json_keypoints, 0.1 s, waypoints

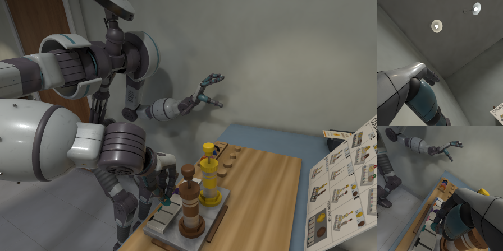R 559 -319 128, 0 5 -100, -1 100 5, 0, tips 21 49 152, 33 67 154, 9 66 154. L 476 313 250, 100 -1 -2, -1 9 -100, 119, tips 21 14 152, 30 -130 154, 6 -130 154. Base. Camera 876 -690 543, -47 79 -40, 87 49 -5
{"right": {"points": [559.2, -325.1, 247.5, 558.8, -329.2, 127.1, 558.5, -309.2, 128.1], "thumb": [21.3, 48.8, 152.4], "index": [33.2, 66.8, 154.1], "middle": [9.1, 66.2, 154.0]}, "left": {"points": [356.5, 313.6, 251.7, 475.4, 318.7, 180.6, 477.5, 306.5, 319.0], "thumb": [21.4, 13.6, 151.9], "index": [29.9, -129.7, 153.6], "middle": [5.8, -130.2, 154.5]}, "base": [0.0, 0.0, 0.000]}

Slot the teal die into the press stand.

{"right": {"points": [560.3, -321.3, 227.4, 559.5, -326.6, 107.1, 559.3, -306.1, 108.0], "thumb": [23.4, 68.7, 145.0], "index": [31.6, 57.5, 150.6], "middle": [8.0, 56.4, 149.2]}, "left": {"points": [357.5, 314.6, 251.2, 476.0, 319.2, 179.2, 479.0, 308.0, 317.7], "thumb": [21.4, 13.5, 151.9], "index": [29.9, -129.6, 153.6], "middle": [5.8, -130.1, 154.5]}, "base": [-0.3, 0.3, 0.001]}
